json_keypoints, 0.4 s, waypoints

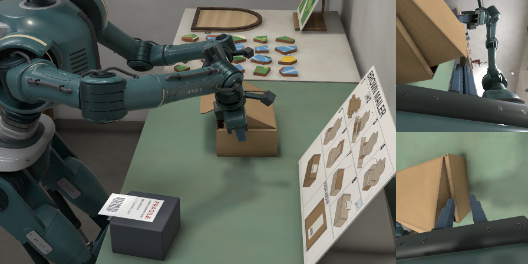R 531 -123 91, 16 48 -86, 15 -88 -46, 30. L 447 114 122, -9 -99 -6, -46 -1 89, 2. Base. Camera 564 -1488 814, -9 88 -47, 100 9 -1
{"right": {"points": [512.2, -181.1, 194.5, 527.5, -101.4, 102.6, 535.0, -145.4, 79.4]}, "left": {"points": [458.0, 233.3, 130.0, 441.9, 113.9, 132.3, 452.2, 114.2, 112.7]}, "base": [0.0, 0.0, 0.000]}

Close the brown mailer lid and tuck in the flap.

{"right": {"points": [511.0, -175.8, 179.7, 527.0, -96.3, 87.7, 534.4, -140.4, 64.7]}, "left": {"points": [470.8, 234.3, 135.4, 459.4, 115.0, 124.3, 477.2, 115.9, 114.6]}}
